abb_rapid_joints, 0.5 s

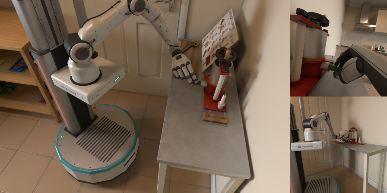R joints -63 57 89 -106 110 140, 550 359 798, 69 -27 -67, 26 -77 59, 19, tips 22 46 177, 34 88 178, 9 86 178, -14 61 80, -31 59 73. Torso joints 457. Base. Camera 827 -538 1594, -40 58 -71, 83 56 -1
MoveAbsJ [-63.1,57.3,88.8,-106.0,110.2,140.4], vmax, fine, tool0;
g_MoveTo 19.3;
Set_thumb [21.7,46.3,176.7];
Set_index [33.7,87.8,178.1];
Set_middle [9.1,86.0,177.8];
Set_ring [-14.1,61.2,79.8];
Set_little [-31.2,59.4,72.5];
Set_torso [456.9];
Set_base [0.0,0.0,0.0];

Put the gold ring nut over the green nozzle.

MoveAbsJ [-63.1,57.3,88.9,-106.0,110.1,140.4], vmax, fine, tool0;
g_MoveTo 38.1;
Set_thumb [22.0,36.9,176.7];
Set_index [33.7,96.3,178.1];
Set_middle [9.1,96.0,177.7];
Set_ring [-14.0,57.6,88.7];
Set_little [-29.5,54.8,81.1];
Set_base [0.1,-0.1,0.0];
